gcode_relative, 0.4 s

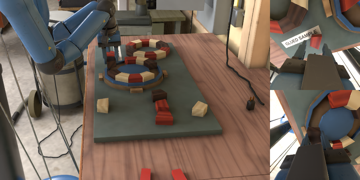R 386 97 108, 5 5 -100, 100 -1 5, 38. L 393 313 87, 8 3 -100, -57 -82 -7, 57. Base. Camera 358 -1186 657, 9 87 -48, 99 -10 -1

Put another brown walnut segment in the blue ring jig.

T1 G91 G1 X1.1 Y-4.5 Z-25.1 A-2.7 B2.8 C-0.1 S0.4
T2 G91 G1 X0.0 Y0.8 Z-29.0 A-1.2 B4.0 C0.4 S57.3
